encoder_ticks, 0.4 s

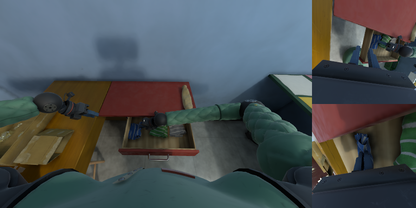R joints 56 35 -101 121 34 -38 105, 489 113 705, 13 68 -72, -1 -72 -69, 4. L joints 63 95 -85 142 80 -45 48, 461 365 911, 25 -42 -87, -1 -90 43, 24. Torso joints 682. Base. Head 0 52. Camera 134 4 1435, 62 0 -79, 0 -100 0
2688,2442,894,3425,2432,1617,3245,4,2763,3134,1078,3659,2962,1531,2593,24,682,0,0,2048,2047,2635

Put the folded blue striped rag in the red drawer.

2647,2469,903,3394,2400,1692,3227,6,2763,3133,1078,3659,2962,1531,2593,24,682,0,0,2048,2049,2634
